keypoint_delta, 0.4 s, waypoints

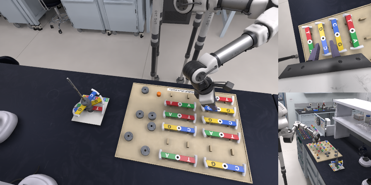R 292 586 301, 55 82 -14, -23 -2 -97, 34. Base. Camera 668, -5 84 53, 100 6 0

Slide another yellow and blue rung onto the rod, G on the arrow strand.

R512501497500500505503501504 B500500500
